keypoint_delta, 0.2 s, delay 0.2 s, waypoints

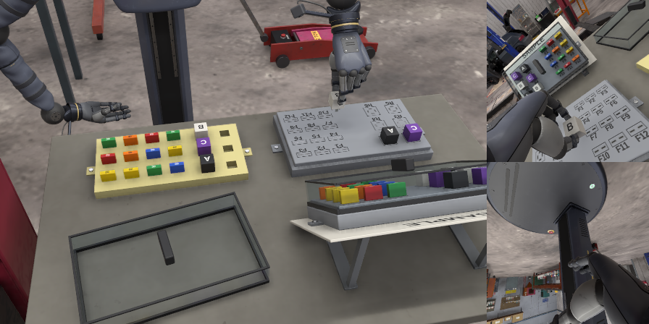R -409 1063 1320, 97 -20 15, 7 80 60, 96, tips 15 -12 123, 21 106 124, 4 106 125, -13 107 122, -28 104 102. L 219 680 904, 0 100 -3, -18 3 98, 13, tips 15 -27 124, 16 -66 125, 7 -45 63, -10 -42 56, -22 -42 51. Base. Camera 1666, 0 70 71, 100 0 0

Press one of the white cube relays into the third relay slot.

R500501499499498503499500501 L610500500502500488498500512t504468487i505533485m500500500r500501500l501501501
